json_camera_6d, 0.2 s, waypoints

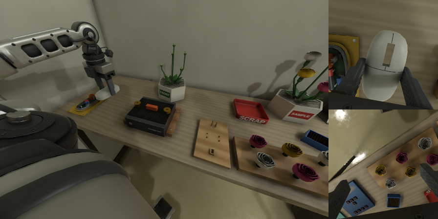R 346 48 94, 0 76 64, -77 -41 49, 110. L -252 -84 486, 0 76 65, 89 29 -35, 54. Base. Head 40 40. Camera 1120, 0 -76 -64
{"right": {"position": [0.346, 0.048, 0.094], "rotation": [-0.643, 0.493, -0.586, -0.766, -0.415, 0.492], "gripper": 0.110}, "left": {"position": [-0.252, -0.084, 0.486], "rotation": [0.459, -0.575, 0.677, 0.888, 0.294, -0.352], "gripper": 0.054}, "base": [0.000, 0.000, 0.000], "head": [0.699, 0.700]}

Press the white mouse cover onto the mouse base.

{"right": {"position": [0.346, 0.048, 0.094], "rotation": [-0.643, 0.493, -0.585, -0.766, -0.415, 0.492], "gripper": 0.110}, "left": {"position": [-0.342, -0.085, 0.471], "rotation": [0.403, -0.591, 0.699, 0.915, 0.261, -0.307], "gripper": 0.044}, "base": [0.000, 0.000, -0.001], "head": [0.698, 0.700]}
